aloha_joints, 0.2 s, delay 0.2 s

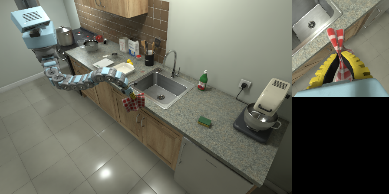R joints -1 25 -29 11 0 -34 -32, 587 547 1097, 2 42 -91, 100 -3 0, 4. Torso joints 365. Base. Camera 1555 240 1982, -69 29 -66, 40 92 -1
[-0.026, 0.438, -0.508, 0.187, 0.003, -0.602, -0.551, 0.04, 0.365, 0.000, 0.000, 0.000]

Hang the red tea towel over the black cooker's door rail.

[-0.025, 0.438, -0.509, 0.187, 0.001, -0.602, -0.551, 0.04, 0.365, -0.119, -0.048, 0.001]
